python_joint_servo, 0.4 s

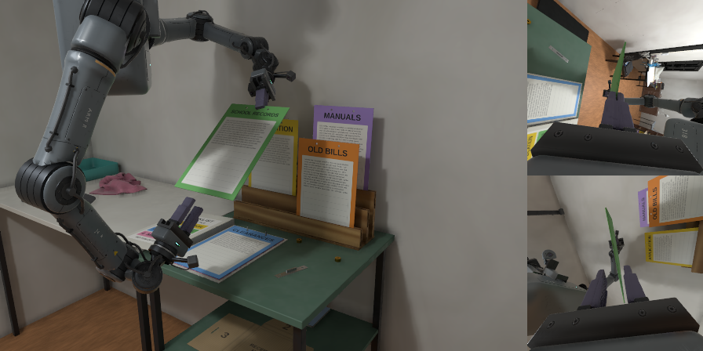R joints -27 20 -46 73 58 89 -42, 175 -115 227, 58 53 62, 46 42 -78, 32. L joints 104 54 -117 116 -28 38 -49, 399 76 457, -25 -79 -56, -46 -42 78, 2. Torso joints 690. Base. Camera 143 -1180 595, 20 94 -26, 98 -21 -1
right.servo_j([-0.476, 0.355, -0.811, 1.270, 1.013, 1.546, -0.731])
right.gripper.move(0.032)
left.servo_j([1.820, 0.947, -2.038, 2.023, -0.481, 0.667, -0.857])
left.gripper.move(0.002)
torso.move(0.690)
base.move(0.000, 0.000, 0.000)

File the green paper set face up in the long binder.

right.servo_j([-0.458, 0.371, -0.853, 1.292, 1.031, 1.507, -0.741])
left.servo_j([1.813, 0.948, -2.037, 2.018, -0.476, 0.675, -0.858])
left.gripper.move(0.000)
